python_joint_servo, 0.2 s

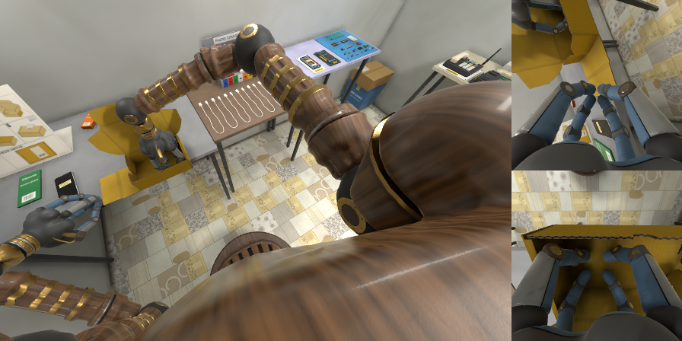R joints 6 93 -110 87 95 -71 31, 638 129 838, -1 -1 -100, 66 75 -1, 38, tips 0 -30 176, 29 0 176, 0 28 176, -29 0 176. L joints 107 8 -61 129 63 -102 -2, 541 419 890, 69 -45 -57, -73 -36 -58, 12, tips 0 16 179, 16 0 179, 0 -16 179, -16 0 179. Torso joints 270. Base. Head -26 61. Camera 92 -27 1496, 43 -22 -87, -44 -90 0
right.servo_j([0.097, 1.628, -1.921, 1.515, 1.656, -1.238, 0.546])
right.gripper.move(0.038)
right.move_thumb(0.000, -0.030, 0.176)
right.move_index(0.029, 0.000, 0.176)
right.move_middle(0.000, 0.028, 0.176)
right.move_ring(-0.029, 0.000, 0.176)
left.servo_j([1.862, 0.137, -1.070, 2.244, 1.092, -1.772, -0.031])
left.gripper.move(0.012)
left.move_thumb(0.000, 0.016, 0.179)
left.move_index(0.016, 0.000, 0.179)
left.move_middle(0.000, -0.016, 0.179)
left.move_ring(-0.016, 0.000, 0.179)
torso.move(0.270)
base.move(0.000, 0.000, 0.000)
head.move(-0.460, 1.062)

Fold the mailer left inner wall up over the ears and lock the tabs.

right.servo_j([0.107, 1.616, -1.928, 1.525, 1.637, -1.213, 0.541])
right.gripper.move(0.047)
right.move_thumb(0.000, -0.033, 0.178)
right.move_index(0.033, 0.000, 0.178)
right.move_middle(0.000, 0.033, 0.178)
right.move_ring(-0.033, 0.000, 0.178)
left.servo_j([1.829, 0.034, -0.928, 2.190, 1.093, -1.798, -0.174])
left.move_thumb(0.000, 0.016, 0.178)
torso.move(0.268)
